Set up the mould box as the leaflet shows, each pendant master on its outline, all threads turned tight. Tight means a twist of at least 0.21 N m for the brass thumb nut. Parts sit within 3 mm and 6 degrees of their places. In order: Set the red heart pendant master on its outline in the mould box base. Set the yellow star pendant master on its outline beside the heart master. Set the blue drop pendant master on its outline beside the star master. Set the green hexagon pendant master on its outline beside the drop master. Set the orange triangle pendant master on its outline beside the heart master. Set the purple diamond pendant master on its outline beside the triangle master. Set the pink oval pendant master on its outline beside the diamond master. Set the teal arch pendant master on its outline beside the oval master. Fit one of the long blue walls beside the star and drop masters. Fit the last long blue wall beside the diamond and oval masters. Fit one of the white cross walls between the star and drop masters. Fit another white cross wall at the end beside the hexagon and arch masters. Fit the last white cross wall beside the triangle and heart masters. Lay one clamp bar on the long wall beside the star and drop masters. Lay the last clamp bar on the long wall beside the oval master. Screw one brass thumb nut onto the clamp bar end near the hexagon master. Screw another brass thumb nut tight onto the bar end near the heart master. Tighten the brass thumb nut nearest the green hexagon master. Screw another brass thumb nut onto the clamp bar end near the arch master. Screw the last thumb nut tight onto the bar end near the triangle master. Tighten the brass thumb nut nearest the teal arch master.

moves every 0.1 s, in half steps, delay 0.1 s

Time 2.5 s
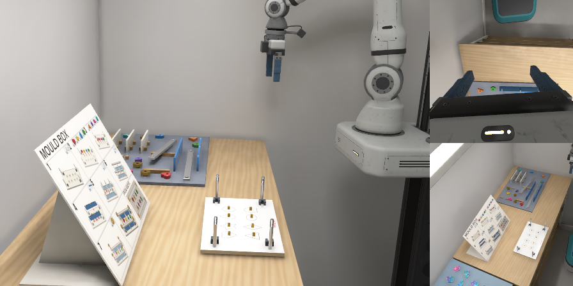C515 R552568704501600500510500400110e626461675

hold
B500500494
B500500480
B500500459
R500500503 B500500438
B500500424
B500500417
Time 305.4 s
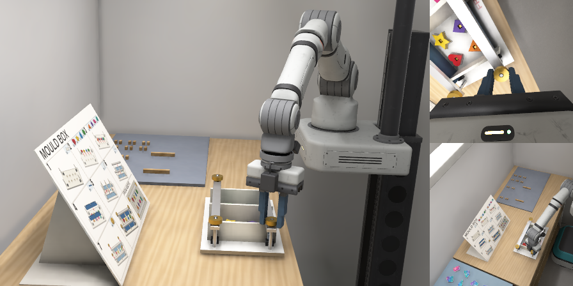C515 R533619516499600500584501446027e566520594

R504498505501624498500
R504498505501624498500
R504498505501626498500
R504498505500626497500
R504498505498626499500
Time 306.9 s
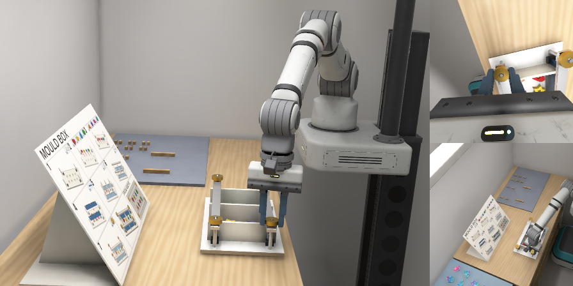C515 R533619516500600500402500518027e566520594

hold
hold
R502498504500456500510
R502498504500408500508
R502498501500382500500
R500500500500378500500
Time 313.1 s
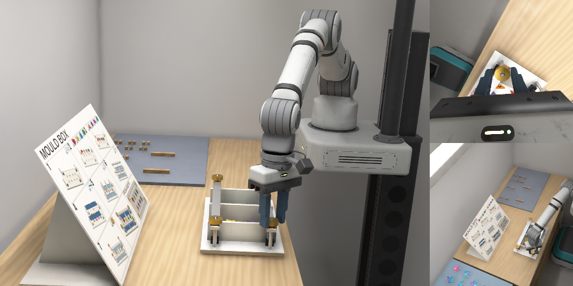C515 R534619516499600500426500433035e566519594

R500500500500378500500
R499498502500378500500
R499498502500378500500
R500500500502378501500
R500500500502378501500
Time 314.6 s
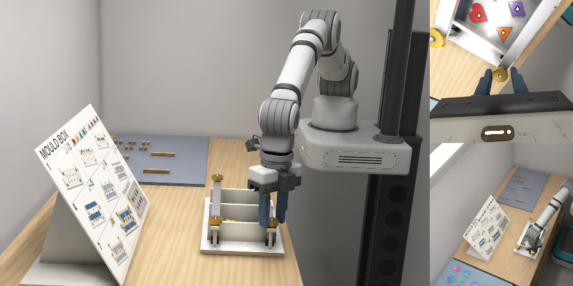C515 R534619516500600501567499574035e566520594

R500500500499378502500
R500500500500394500489
R500500500500472500500
R500500500500558500500
R499500504500610500500
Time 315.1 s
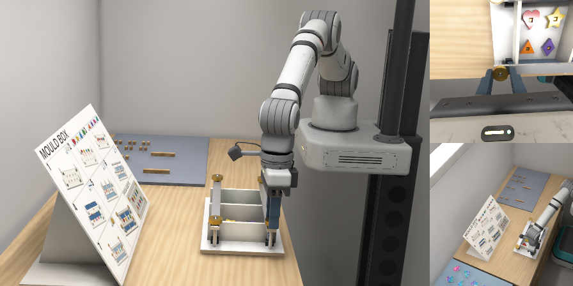C515 R534619516500600500507500600028e566520594

R499500504501622498495
R498500506501624498500
R500500507503626500500
R500500507503626500500
R500500507503626500500
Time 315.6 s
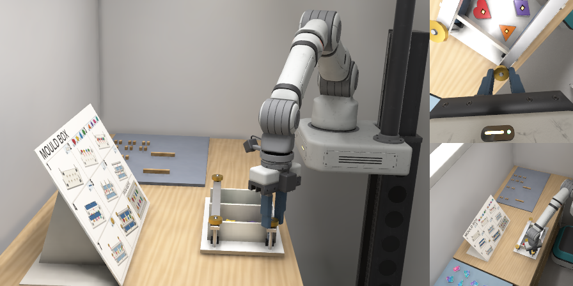C515 R534619516500600500589500546027e566520594

R501500508501624498500
R501498508501624498500
R502498507501626498500
R502498507501626498500
R502498507501624498500
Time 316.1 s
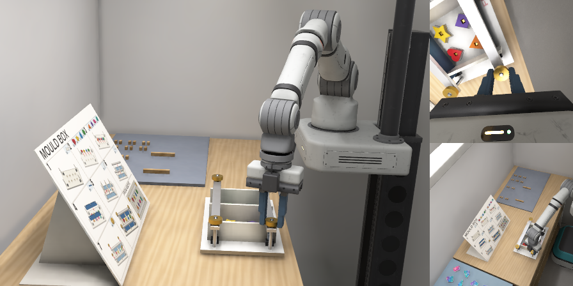C515 R533619516499600500584500445027e566519594

R505498506501624498500
R505498506501624498500
R505498506501626498500
R504498505500626497500
R505498504500624497500
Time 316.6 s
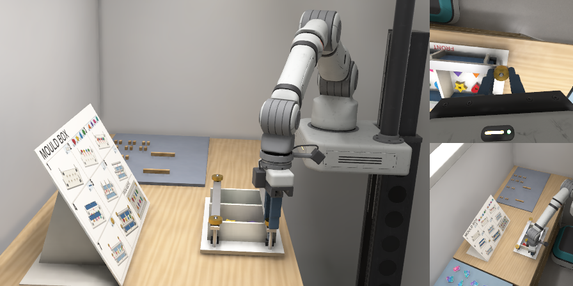C515 R533619516499600500495500400027e566520594

R505498504500624497500
R505498504501624498500
R505498504501626498500
R503498502500626500500
R503498502500626500500
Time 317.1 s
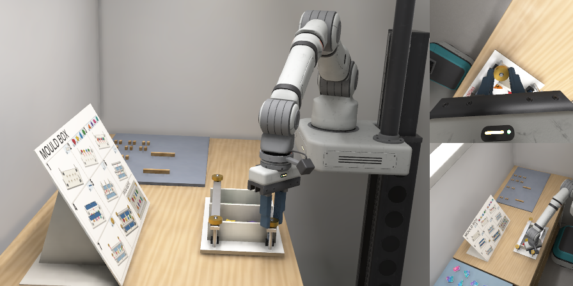C515 R533619516499600501411500455027e566520594

R503498502500616500500
R503498502500578500500
hold
hold
hold
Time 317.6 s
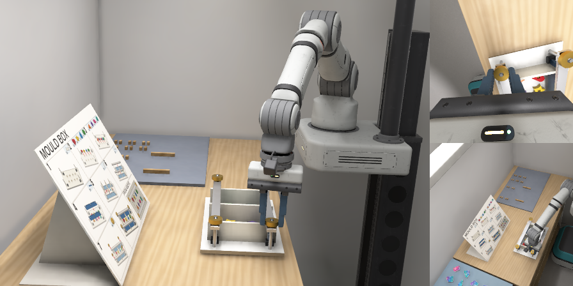C515 R533619516499600501402499518027e566520594

R502498501500460500510
R502498501500416500508
R502498501500390500500
R502498501500388500500
R500500500500388500500
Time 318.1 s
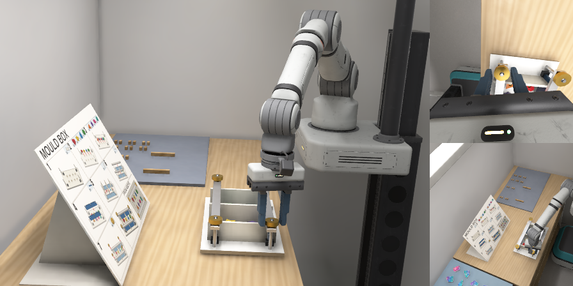C515 R534619516499600500407500464035e566519594

R500500500500388500500
R500500500500388500500
R500500500500388500500
R499498502500388500500
R499498502500386500500
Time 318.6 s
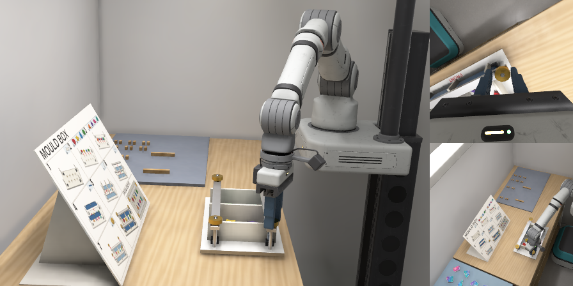C515 R534619516500600500467500405035e566519594

R500500500502386501500
R500500500502388501500
R503500500500388500500
R500498500500388500500
R500500500500388500500
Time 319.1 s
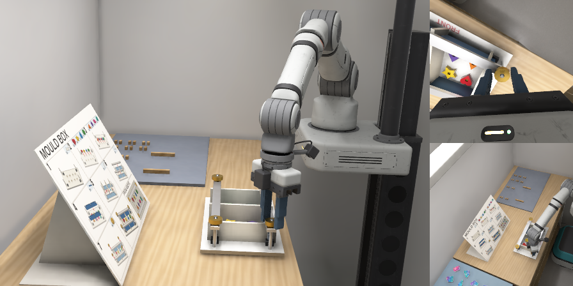C515 R534619516500600500567500426035e566519594

R500500500500388500500
R500500500500386500500
R499498502500386500500
R500500500502388501500
R500500500502388501500
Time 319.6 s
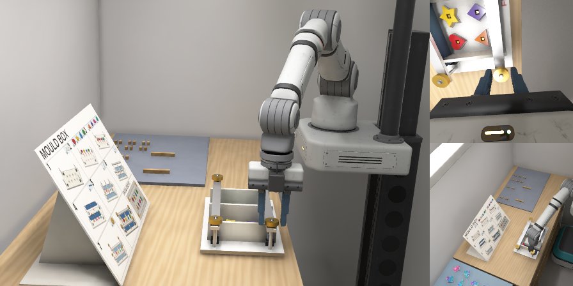C515 R534619516500600500600500504035e566519594

R502500501500388500500
R500498500500402500465
R500500500500474500500
R500500500500556500500
R503500502500606500500
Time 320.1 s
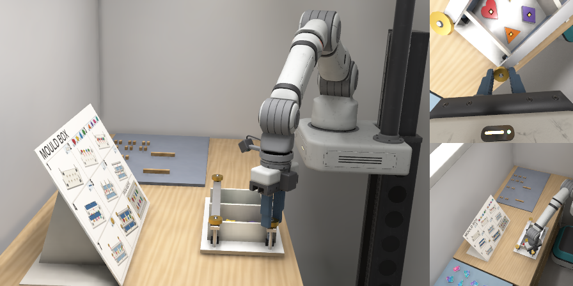C515 R533619516500600501574500567027e566520594

R503500502500618500500
R503500502500618500500
R503500502500618500500
R502500501500618500500
R502500501500620500500
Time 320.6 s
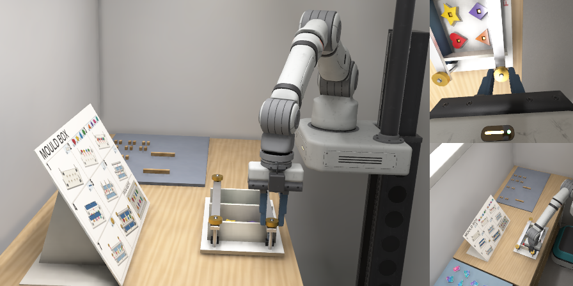C515 R533619516500600501599501486027e566520594

R502500501500620500500
R500500503500618500500
R500500503500616500500
R500500503500618500500
R500500503500618500500
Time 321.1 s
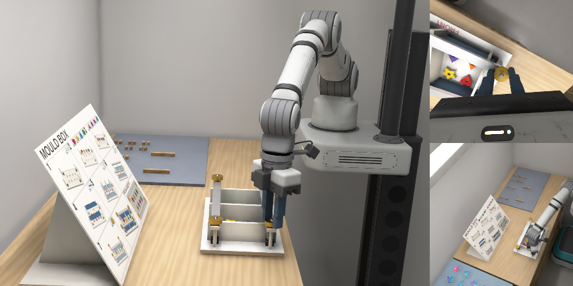C515 R534619516500600501541501409027e566520594

R499500504500618500500
R499500504500616500500
R499500504500618500500
R499500504500620500500
R501500506500614500500
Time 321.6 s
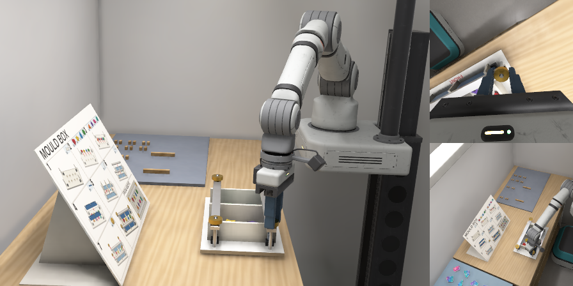C515 R534619516500600501439500421030e566520594

R502500504500576500500
hold
hold
hold
R503500502500534500500
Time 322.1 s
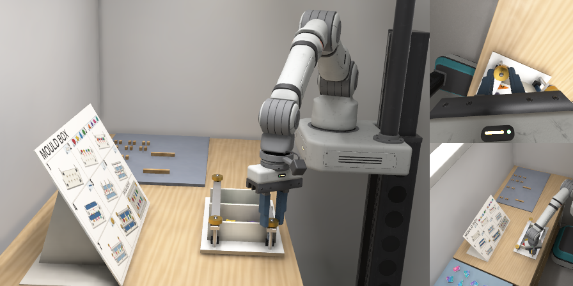C515 R533619516500600500411500454027e566520594

R503500502500564500500
R502500504501556498500
hold
R503498502500508500500
hold
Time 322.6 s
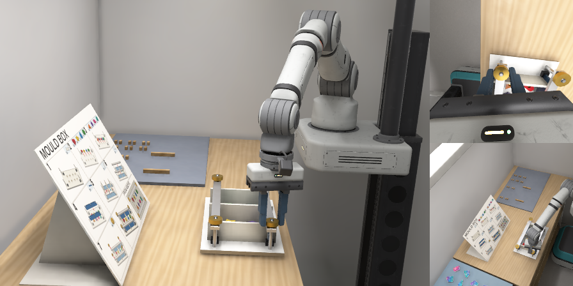C515 R533619516500600500401500483029e566520594

hold
hold
R502498501501500498510
hold
hold
hold
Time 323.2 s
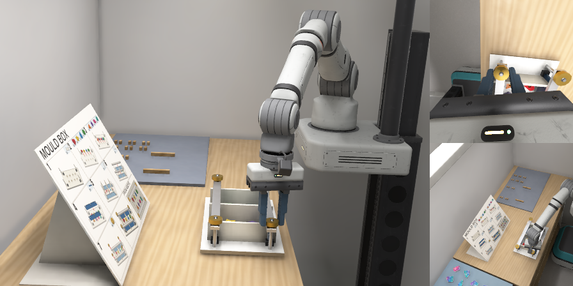C515 R533619516500600501401500484029e566520594

hold
hold
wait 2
R500486500
R502470504
R503452522500490500500
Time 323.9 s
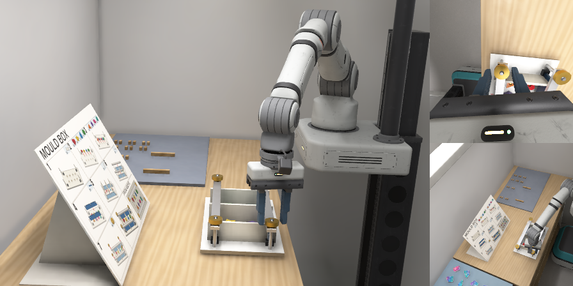C515 R533617516500600501401500484039e566519594

R502448547500476500500
R501460571500446500500
R503480585500420500500
R505496585500404500500
R505498582500402500500
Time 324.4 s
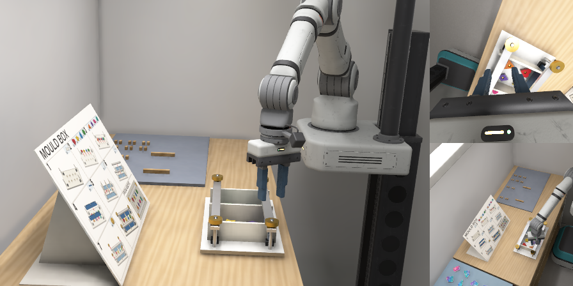C515 R534609533500600500421500439039e568501605

R503500578500400500500
R503500578500400500500
R503500578502400501500
R503498578502400501500
R503498578502400501500
